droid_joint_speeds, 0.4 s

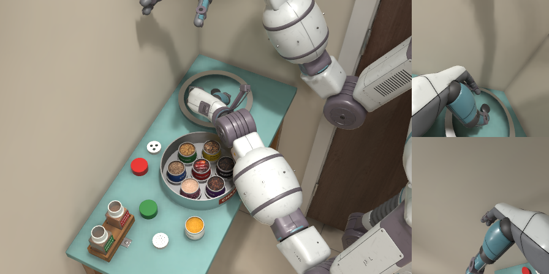R joints 32 1 3 125 48 -75 67, 655 -45 468, 18 98 -9, 98 -19 -12, 119, tips 21 -14 152, 30 130 154, 6 130 155. L joints 22 12 -38 104 18 -44 65, 605 -169 73, 7 -79 -61, -100 -8 0, 34, tips 21 -21 153, 21 -96 154, 8 -54 93. Torso joints 554. Camera 261 769 1248, 21 -54 -81, -93 -36 0

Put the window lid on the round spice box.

[0.00, 0.00, 0.00, 0.00, 0.00, 0.00, 0.00, 0.00, 0.000, 0.000, 0.000, 0.000, 0.000, 0.000, 0.000, 0.000, 0.000, -0.01, -0.07, -0.02, -0.10, -0.05, 0.07, -0.02, 0.78, 0.000, -0.011, 0.000, 0.001, 0.012, 0.000, 0.000, 0.000, 0.000, 0.000]
